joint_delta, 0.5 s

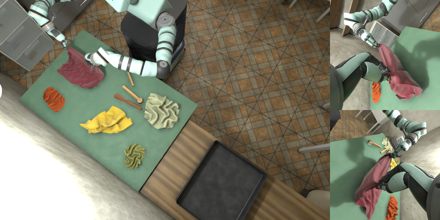R joints 89 73 -27 100 140 -95 -12, 592 -183 141, 22 10 -97, 4 99 11, 0, tips 13 32 105, 18 42 106, 4 39 105. L joints 120 61 -65 100 128 -68 -5, 591 16 141, 22 -10 -97, -4 99 -11, 0, tips 9 -33 104, 18 -40 105, 4 -44 106. Torso joints 39. Base. Camera 797 667 1245, -20 -15 -97, -57 82 -1

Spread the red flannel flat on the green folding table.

R395554521630485559518500t505535480i497476486m501488492 L477530458625444552568500t508466481i497521488m500514492
